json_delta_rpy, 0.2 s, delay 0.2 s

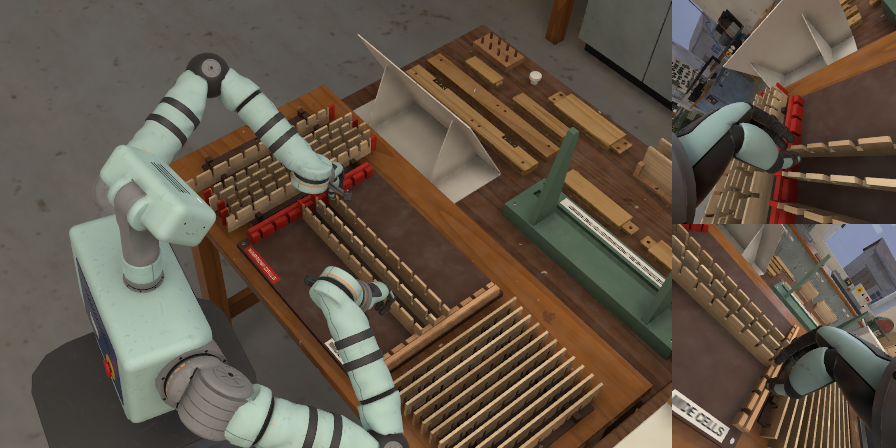R 426 -118 146, 1 -1 -100, 98 17 1, 20, tips 12 23 105, 18 56 106, 4 56 105. L 525 238 87, 5 1 -100, -69 -72 -4, 12, tips 12 -27 105, 18 -52 106, 4 -51 105. Base. Camera -51 -904 1585, 28 55 -78, 89 -46 0

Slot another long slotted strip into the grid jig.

{"right": {"position": {"x": -1.4, "y": -0.4, "z": 0.6}, "rotation": {"roll": 0.2, "pitch": 0.0, "yaw": 0.0}}, "left": {"position": {"x": -9.3, "y": 37.4, "z": 0.1}, "rotation": {"roll": -0.4, "pitch": 0.4, "yaw": 7.9}}}
